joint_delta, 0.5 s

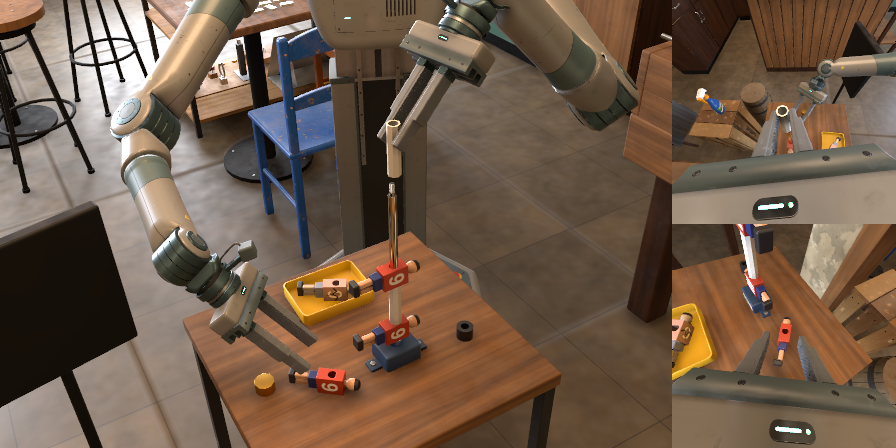R joints 54 33 -61 62 -79 62 -70, 734 -170 82, 12 68 -73, 99 -17 0, 52. L joints 63 18 -38 111 -122 92 15, 673 -11 441, 46 -57 -68, -78 -63 0, 20. Torso joints 766. Base. Camera 1607 -67 978, -81 -3 -59, 1 100 -6

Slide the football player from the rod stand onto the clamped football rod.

R483507505510498471518500 L501495497493495496498480 B500500500
